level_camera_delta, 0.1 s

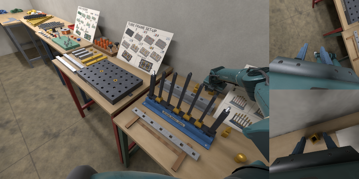R 500 554 594, 34 89 30, 67 0 -74, 60. L -377 239 155, -7 94 34, 98 0 19, 43. Base. Head -21 42. Camera 570, 0 67 74, 100 0 0

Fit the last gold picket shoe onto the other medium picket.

R500500500500500500460 L500500500 B500500500
